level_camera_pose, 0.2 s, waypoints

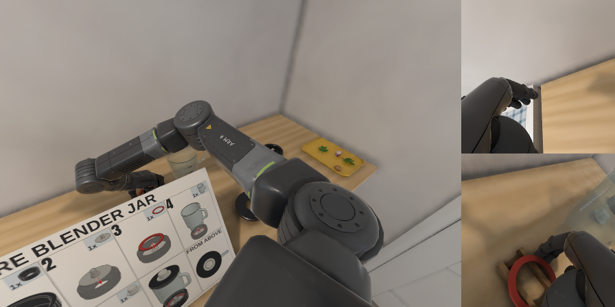R -299 534 390, 0 100 0, 60 0 80, 72, tips 15 5 125, 23 92 126, 6 92 125, -10 40 63, -21 39 57. L -514 304 173, 0 100 0, 81 0 -59, 96, tips 15 12 123, 21 -106 124, 4 -106 125, -13 -107 122, -28 -104 102. Base. Head -54 41. Camera 553, 1 66 76, 100 -1 0
R425633348500600500560500580072t500500500i500500500m500500500r500500500l500500500 L372576293500600500581500441096t500500500i500500500m500500500r500500500l500500500 B500500500 E500500

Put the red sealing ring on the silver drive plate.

R425633348500600500560500580057t500513500i500495500m500492500r500500497l501501498 L371576293500600500581500441096
